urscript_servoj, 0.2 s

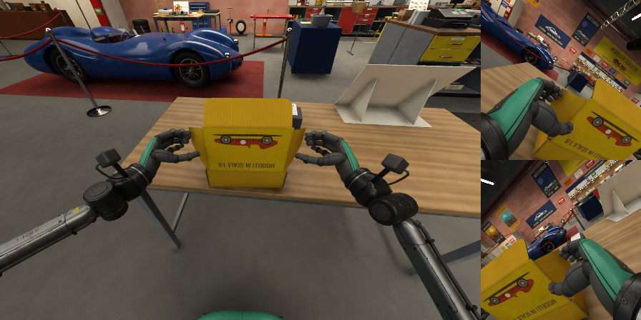R joints -3 29 1 128 41 -25 65, 521 -162 969, 51 84 -19, 86 -48 17, 62, tips 15 8 124, 21 85 125, 4 85 125, -13 85 122, -28 88 110. L joints 9 66 -24 129 -29 -22 162, 521 154 969, 51 -84 -20, -86 -48 -17, 62, tips 15 -8 124, 21 -85 125, 4 -85 125, -13 -86 121, -28 -88 110. Torso joints 217. Base. Head 2 35. Camera 155 3 1270, 71 2 -70, 3 -100 0
servoj([-0.0572, 0.4977, 0.0169, 2.2380, 0.7233, -0.4388, 1.1350]) # right
rq_move(91) # right
set_thumb([0.015, 0.008, 0.124]) # right
set_index([0.021, 0.085, 0.125]) # right
set_middle([0.004, 0.085, 0.125]) # right
set_ring([-0.013, 0.085, 0.122]) # right
set_little([-0.028, 0.088, 0.110]) # right
servoj([0.1651, 1.1507, -0.4268, 2.2471, -0.5143, -0.3916, 2.8299]) # left
rq_move(91) # left
set_thumb([0.015, -0.008, 0.124]) # left
set_index([0.021, -0.085, 0.125]) # left
set_middle([0.004, -0.085, 0.125]) # left
set_ring([-0.013, -0.086, 0.121]) # left
set_little([-0.028, -0.088, 0.110]) # left
set_torso([0.217])
set_base([0.000, 0.000, 0.0000])
set_head([0.0296, 0.6190])

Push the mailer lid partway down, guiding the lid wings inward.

servoj([-0.0394, 0.4441, -0.0303, 2.2165, 0.6756, -0.4238, 1.1207]) # right
rq_move(90) # right
set_ring([-0.013, 0.086, 0.122]) # right
servoj([0.1899, 1.0354, -0.4548, 2.2172, -0.4894, -0.3843, 2.7078]) # left
rq_move(90) # left
set_base([0.000, 0.000, 0.0002])
set_head([0.0326, 0.6197])
